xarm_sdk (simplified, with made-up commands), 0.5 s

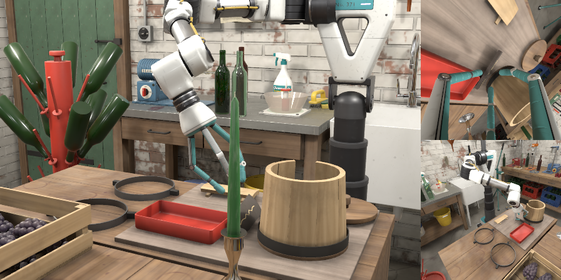R 623 -143 905, -6 51 -86, -11 85 51, 47, tips 0 -30 200, 26 15 200, -26 15 200. Base. Camera 1633 306 1270, -87 -44 -23, -45 89 0
arm.set_servo_cartesian([623.2, -142.7, 905.3, 149.0, 0.2, -172.9])
arm.set_gripper_position(231)
arm.move_thumb(0.0, -30.3, 199.6)
arm.move_index(26.1, 14.8, 199.8)
arm.move_middle(-26.2, 14.8, 200.0)
base.move(0.0, 0.0, 0.0)

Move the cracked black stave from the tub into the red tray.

arm.set_servo_cartesian([619.8, -124.8, 873.3, 148.9, 0.0, -173.4])
arm.move_thumb(0.0, -30.4, 199.5)
arm.move_index(26.2, 14.8, 199.8)
arm.move_middle(-26.3, 14.8, 200.0)
base.move(0.0, -0.1, 0.0)
